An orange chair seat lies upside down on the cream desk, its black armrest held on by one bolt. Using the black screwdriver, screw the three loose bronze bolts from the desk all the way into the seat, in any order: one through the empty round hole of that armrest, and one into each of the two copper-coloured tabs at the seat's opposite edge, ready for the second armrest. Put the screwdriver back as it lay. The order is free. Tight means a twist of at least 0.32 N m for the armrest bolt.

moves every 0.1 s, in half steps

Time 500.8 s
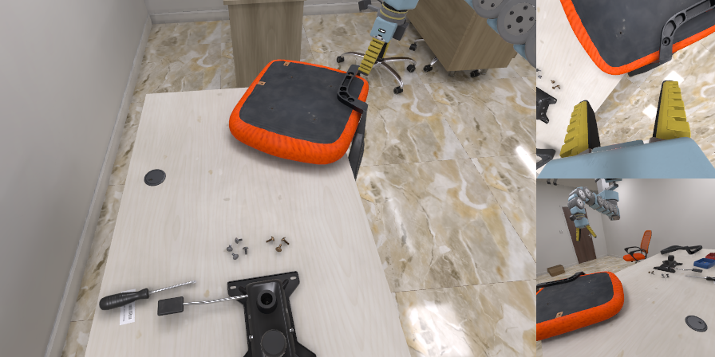C551 R568632457484599497553511584092e605565409

hold
B503500500
B511500500
B522500500
B533500500
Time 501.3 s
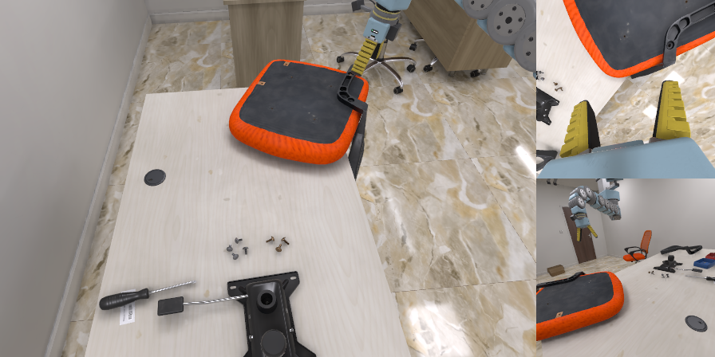C551 R564632457484599497554511584092e600565409

B543500500
B551500500
B557501500
B561501500
B564500501
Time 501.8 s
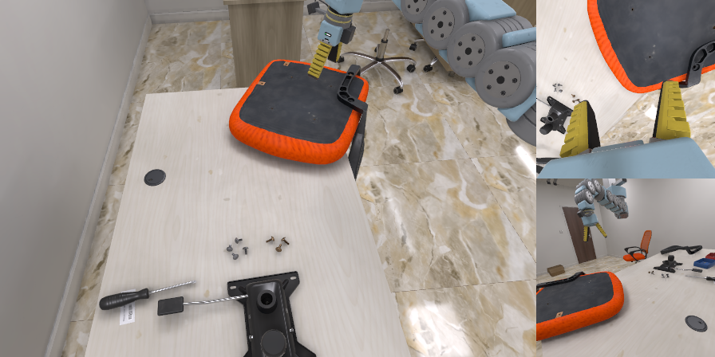C551 R531632454484599497553511584092e572565406

B565500501
B563500500
B560500500
B556500500
B549500500
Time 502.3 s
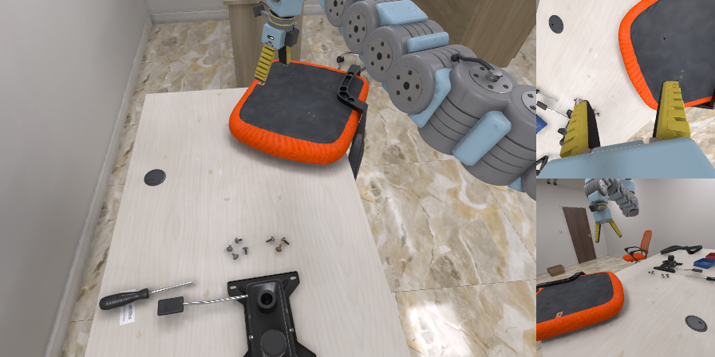C551 R497632451484599497553511584092e537565403

B541500500
B532500500
B522500500
hold
hold
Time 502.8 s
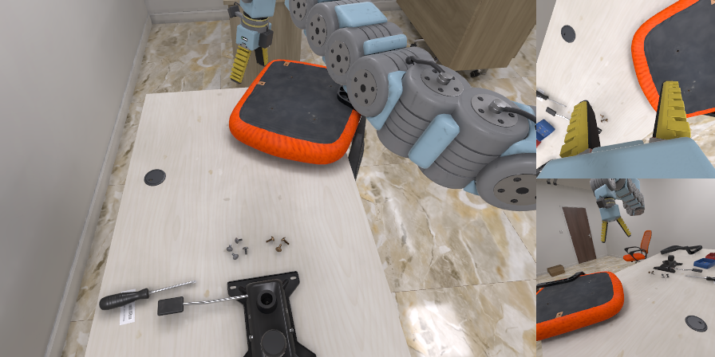C551 R484632450484599497553511584092e521565402

hold
hold
hold
hold
R502510484504492502460
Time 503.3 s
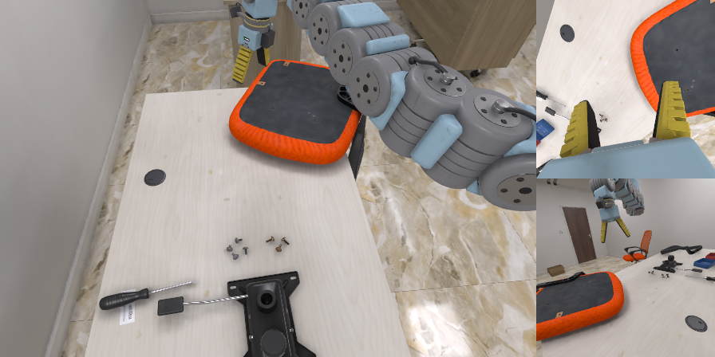C551 R485632450484599497553511584092e522565402

R504518465508486503460
R506522461508486501461
R505516477506490499500
R503510488504494500500
R499504490504494500500
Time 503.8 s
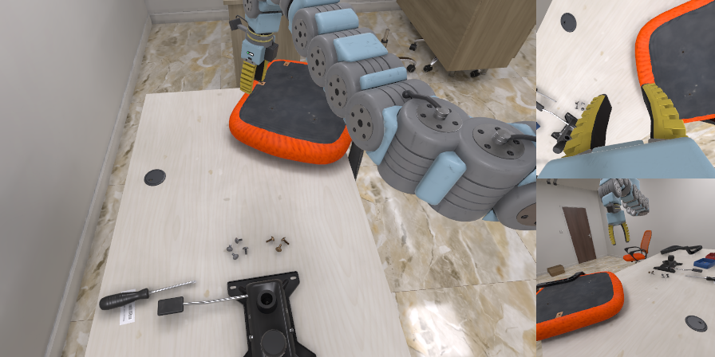C551 R486636443483598501544507589051e522572391

R501504492
R501504492502496500500
R501504490502496500500
R501504490502496500500
R503506492502496500500
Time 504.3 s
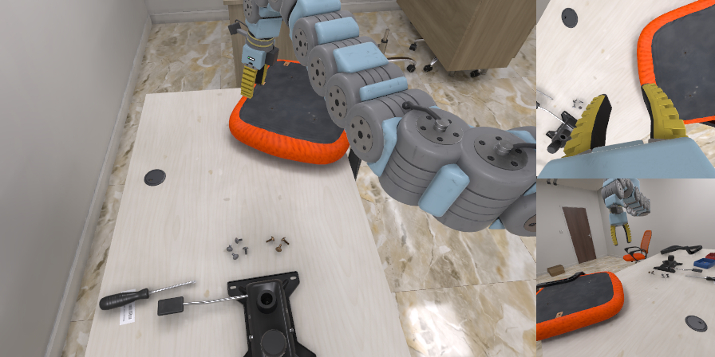C551 R487637440482598502540505591051e522574387

R501506492502496500500
R501504494502498502500
R503494508504502504500
R502490516507504505500e526550515
R499492508504500504500e539574526
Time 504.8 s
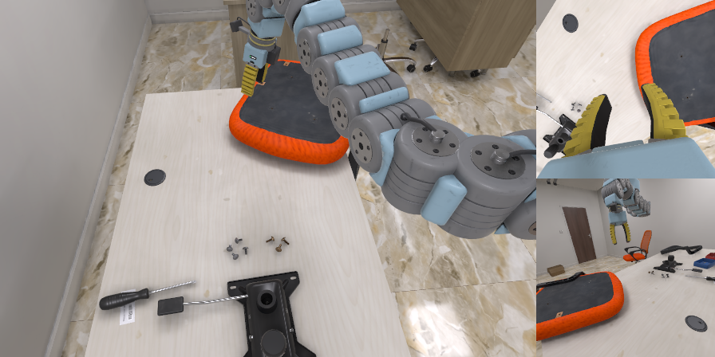C551 R487636441480598506541503591051e524577386

R501510488502494500500e547582525
R500524464500488496500e546576519
R502528462500486496500e538556512
R503520477e525530507
R501508490498496500500e515514506
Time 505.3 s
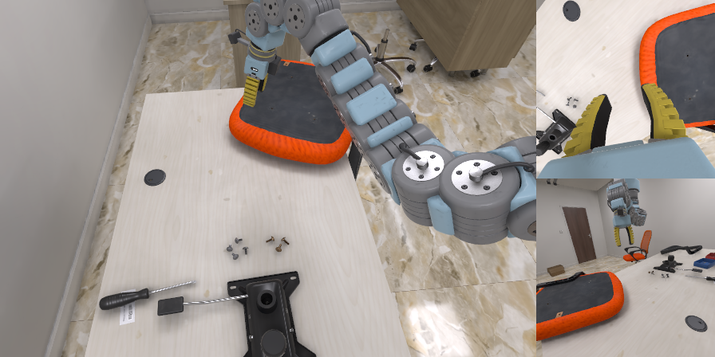C551 R487640435481598506534500594051e534592390

R501506492500496500500e512512503
R501506490502496502500e516512500
R502506484504492502500e531520507
R505514471506486501500e548534515
R508526461506482501500e556540514
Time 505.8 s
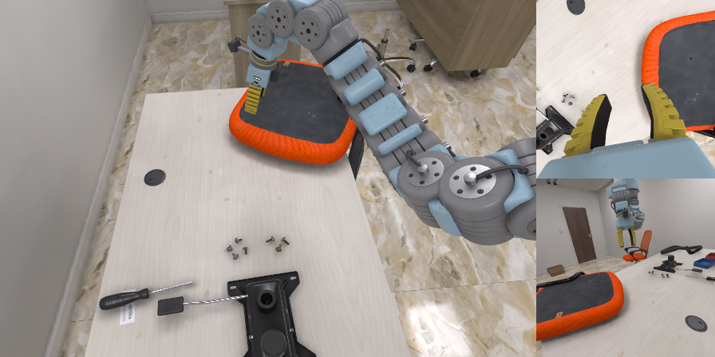C551 R488642431480598509527497596051e542598391

R507526457506480501500e553534510
R507524457508480501500e551530506
R510534443508472501500
R513544420510462499500
R516552412510458497500
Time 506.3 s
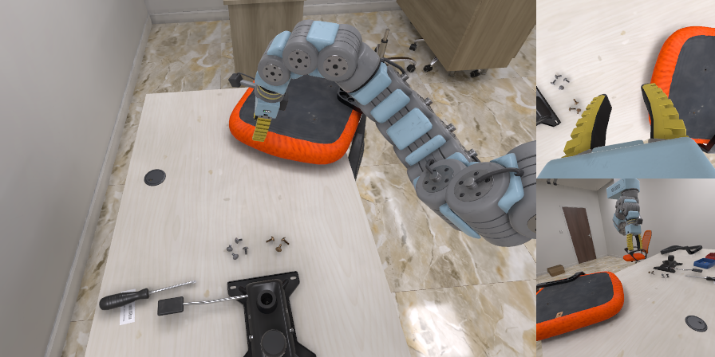C551 R491652413477596514498485599051e556607392

R514550412506458495500
R514548412503456494500
R514548408505452493500
R515552406505450491500
R515552404503448488500e495558470
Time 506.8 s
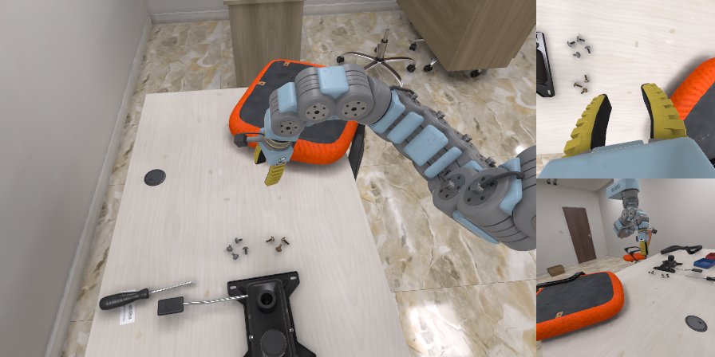C551 R495665390478597512459480589051e563616386

R515550406500448486500e488550469
R514548410496450484500
R512546414496450482500
R512544414498450482500
R514548416498452480500
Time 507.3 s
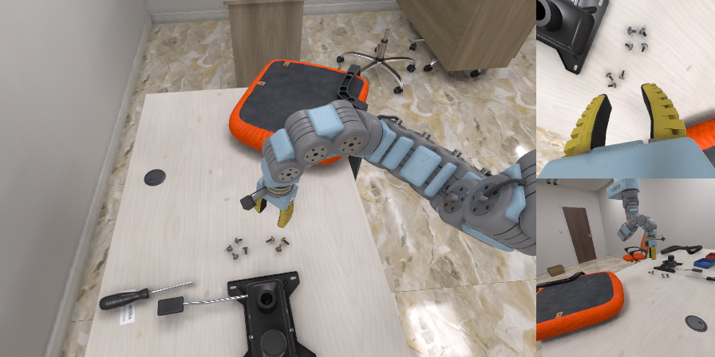C551 R499680362491600503417491555051e558627377

R515550422496456482500
R509554441496464486500e480522468
R506566467499480492500
R503572488500492498500
R504566498
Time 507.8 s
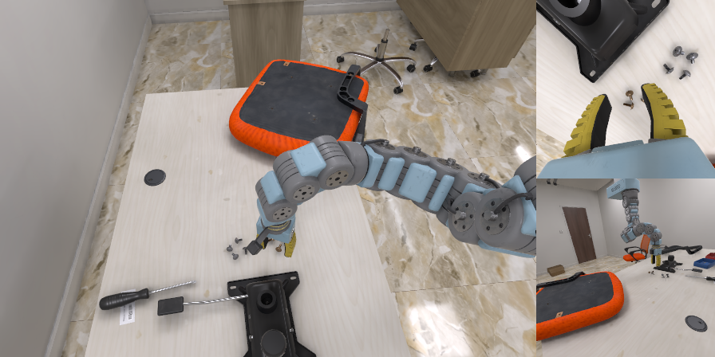C551 R501696351501600500406501535051e555635368

R498544500
R498518502
R500504504
hold
hold
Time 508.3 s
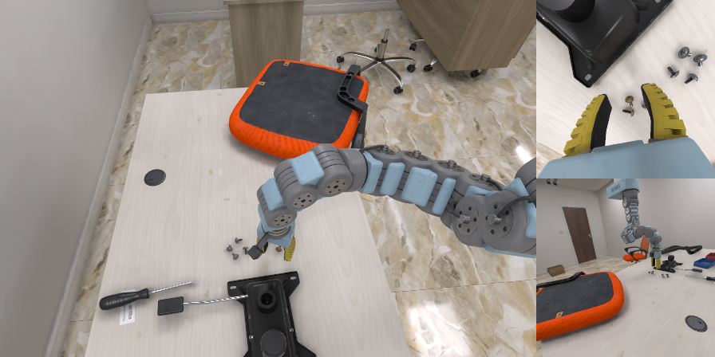C551 R501702351500600500406500535051e556638367

R500500500
R500502502500500500476
R504514514
R509530525
R508540521500498500500
R503540510
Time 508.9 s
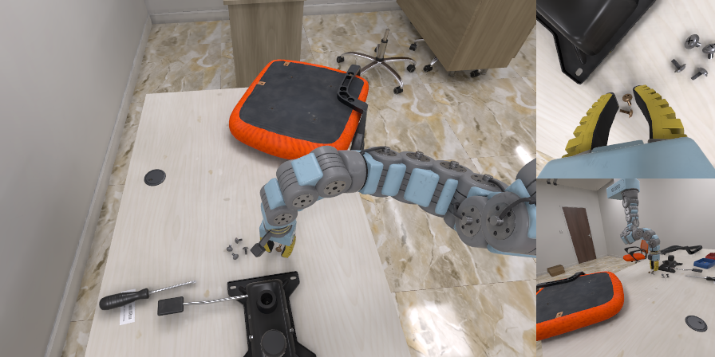C551 R503708355500600500406500534028e558641368

R500526502500500500500
hold
hold
hold
hold
R500502500
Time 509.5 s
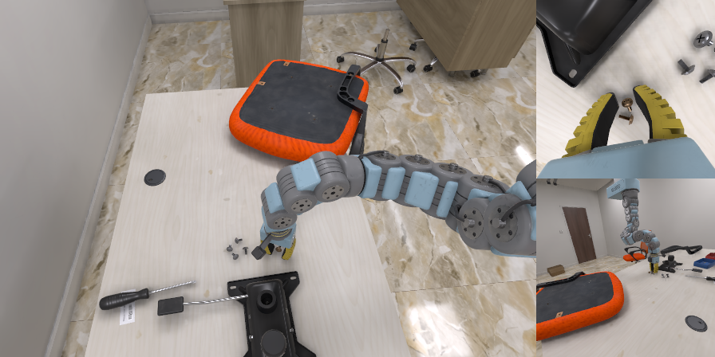C551 R503711356500600500406500534028e558643367

R500504500
R498506500
R498508500
R500500500
hold
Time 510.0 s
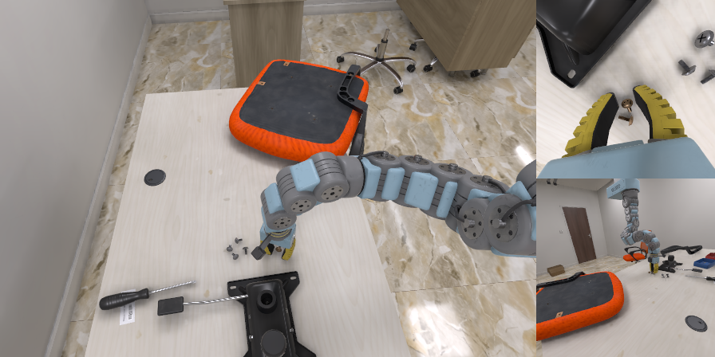C551 R503712356500600500406501534028e558643367

hold
hold
hold
hold
R500502498
hold
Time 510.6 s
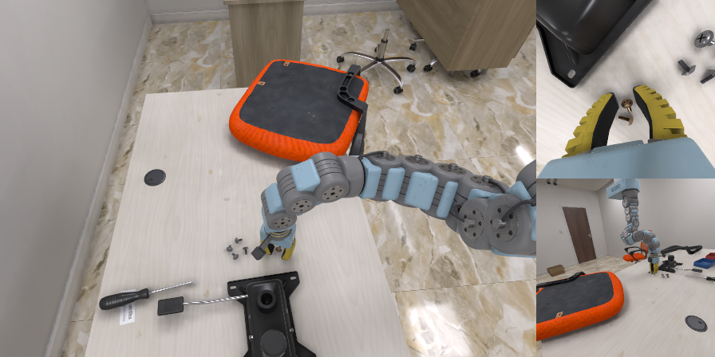C551 R503712356500600500406500534028e558643367

hold
R500500496500500502500
R497498494
R498502496
R498504498
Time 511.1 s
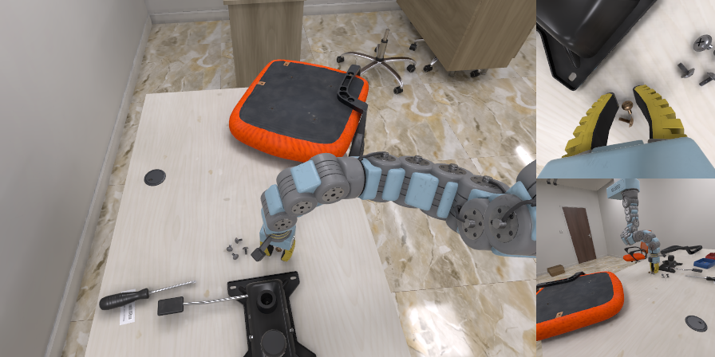C551 R502712355499600500406499534028e558643367

hold
hold
R500504500
R500500500
hold
hold
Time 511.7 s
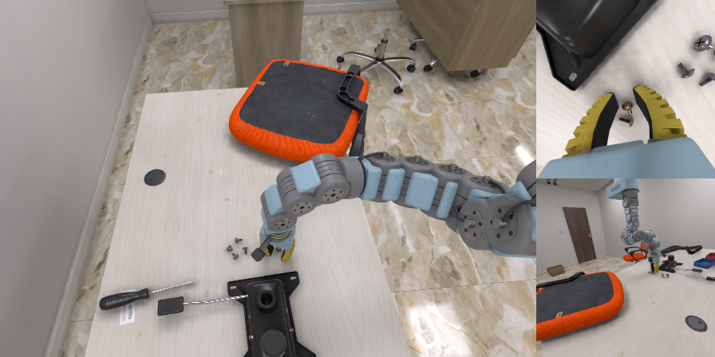C551 R502712355500600500406500534028e558643367

hold
hold
R500502500500500500484
R500502500500500498500
hold
R498502500
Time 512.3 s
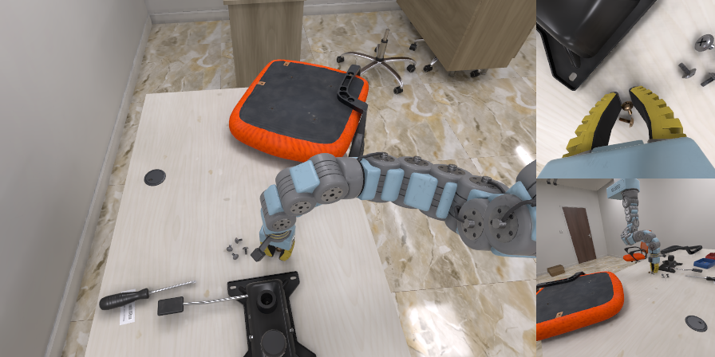C551 R502712355501600500406501534016e557643366

hold
hold
R500502500500500500497
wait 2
R500494500
R500484500500500502500
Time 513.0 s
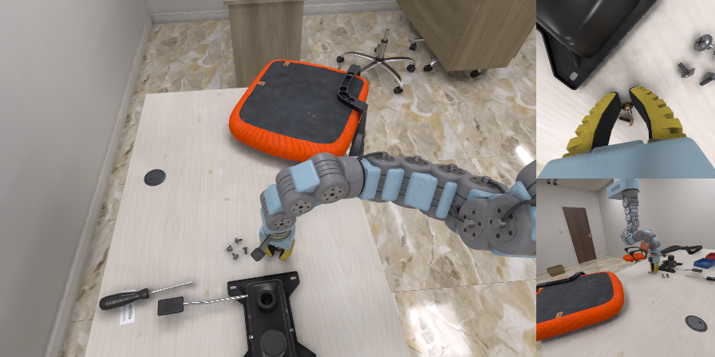C551 R502712355501600500406500534016e557643367

R498470502
R500458502
R500454500
R500458500
R500476500
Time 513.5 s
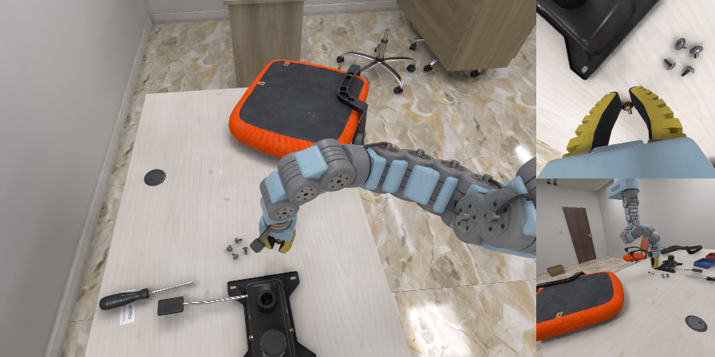C551 R502700355499600500406499534016e557638369

hold
hold
hold
R500498500
R502490500e498486502
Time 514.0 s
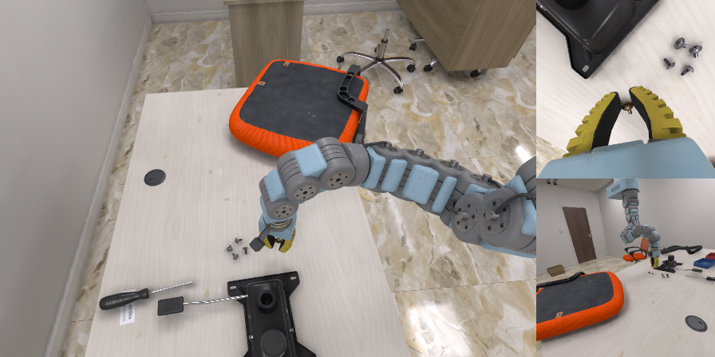C551 R502699355500600500406500534016e557638369

R502478500e500472502
R500462500e498462500
R498452500e498456500
R500448500e498454502
R500456500e498458500
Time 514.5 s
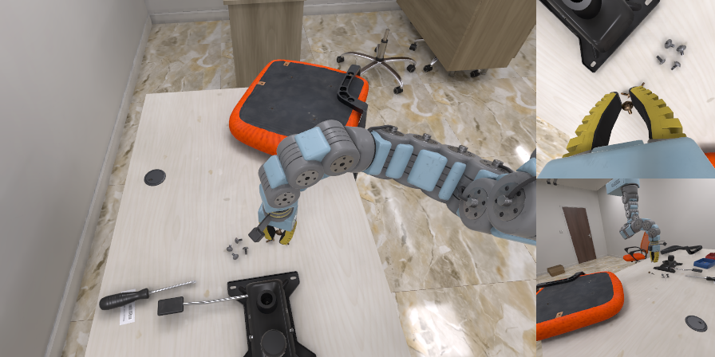C551 R502689355500600500406500534016e557627370

R500462502e498462498
R500460500e498458500
R500460500e500460500
R500468500e500464498
R500482500e500474498
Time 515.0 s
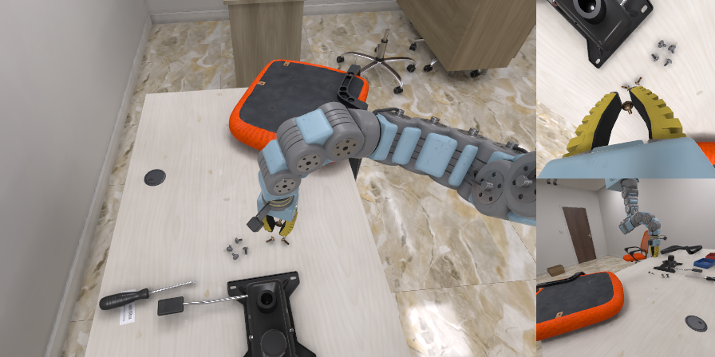C551 R502678355500600500406500534016e557616369

Re500490498
hold
hold
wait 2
B500500497
B500500489
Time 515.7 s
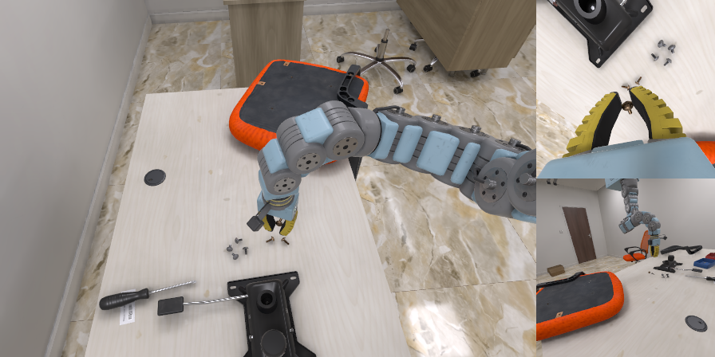C551 R502677355500600500406500534016e557615369

B500500478
B500500467
B500500456
B500500446
B500500439
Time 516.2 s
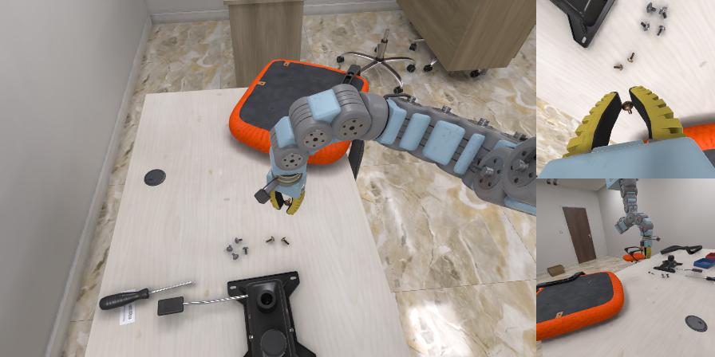C551 R509677373500600500412500547016e565615379

B500500433
B500500428
B500500425
B499500424
B499500425
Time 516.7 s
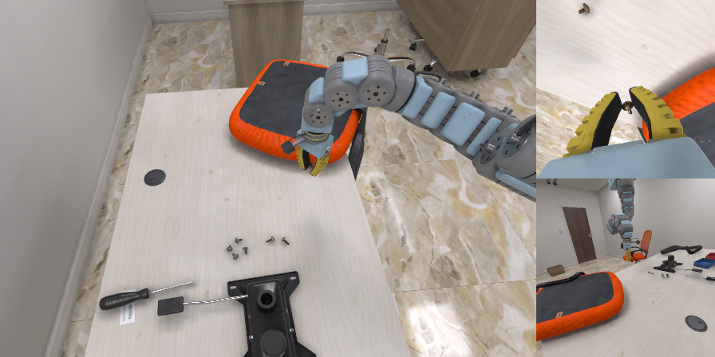C551 R528677405500600500428500570016e585615395

R502500500 B500500428
B500500432
B500500438
B500500446
B500500455
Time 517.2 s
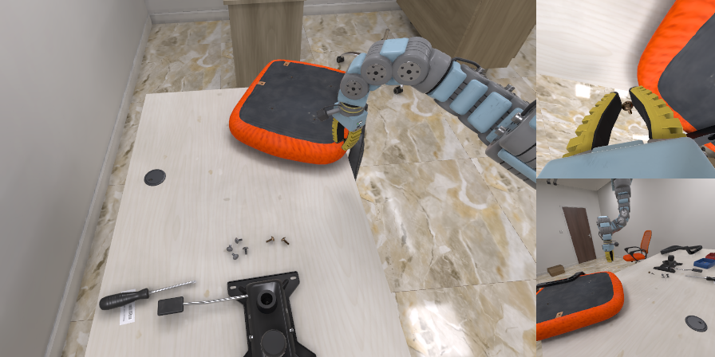C551 R552677426500600500447500585016e606615404

B500500465
B500500476
B500500487
hold
hold
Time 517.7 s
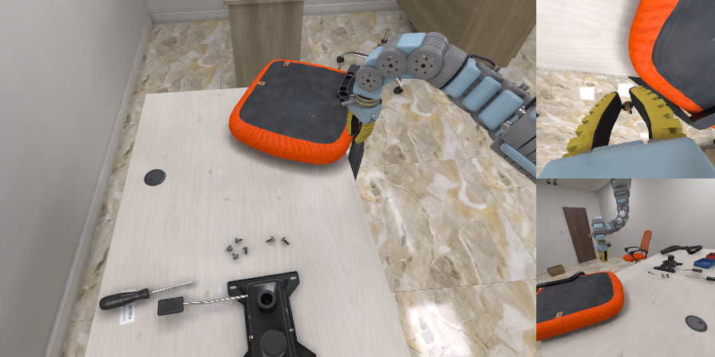C551 R563677434500600500455500590016e613615406

hold
hold
R501498506506488497500
R502498514510476497500e499502494
R502496520516466496500e499506492
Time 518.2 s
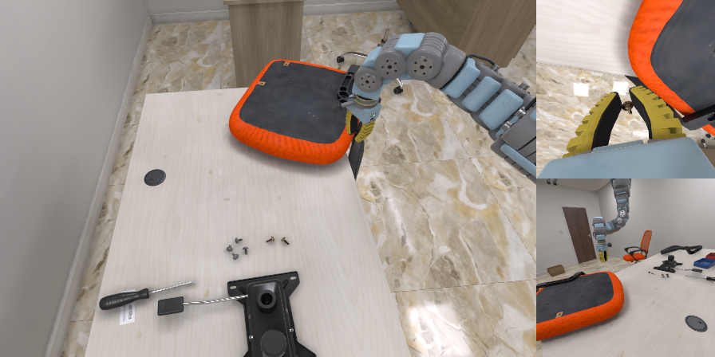C551 R563677435501600504447497585016e612615406

R503496524519458494500e501506488
R503496526521454492500e500508486
R501494528521452492500e504510483
R503494530519450492500e504514485
R504494532519450490500e508510485
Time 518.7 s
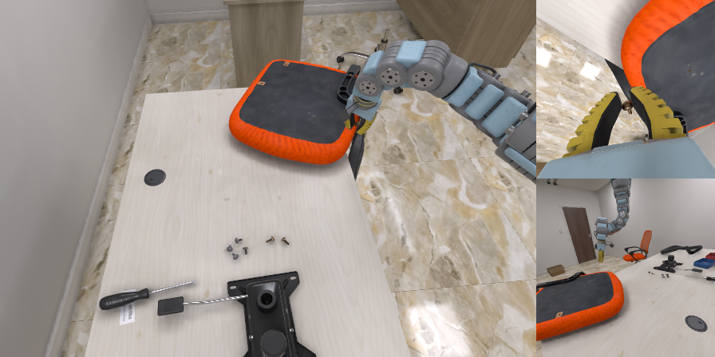C551 R563676442502598522418489556016e613617402

R501494530519452486500e503508488
R501494528516452484500e501510488
R501494528516450484500e503508492
R503494528514452482500e505508491
R503494526514452478500e499510492
